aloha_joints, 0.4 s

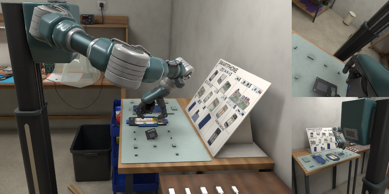R joints 71 43 -89 95 105 -101 -122, 406 -156 920, -1 -3 -100, -100 6 0, 32, tips 15 14 108, 15 79 109, 6 44 74, -10 40 66, -21 39 60. Torso joints 766. Base. Camera 308 -979 1306, 9 94 -33, 100 -8 2
[1.234, 0.745, -1.551, 1.661, 1.830, -1.766, -2.125, 0.33, 0.015, 0.014, 0.108, 0.015, 0.079, 0.109, 0.006, 0.044, 0.074, -0.010, 0.040, 0.066, -0.021, 0.039, 0.060, 0.766, 0.000, 0.000, 0.000]

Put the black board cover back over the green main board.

[1.096, 0.951, -1.440, 1.710, 1.923, -1.407, -1.875, 0.34, 0.015, 0.014, 0.109, 0.015, 0.080, 0.109, 0.006, 0.044, 0.074, -0.010, 0.040, 0.066, -0.021, 0.039, 0.060, 0.766, 0.000, 0.000, 0.000]
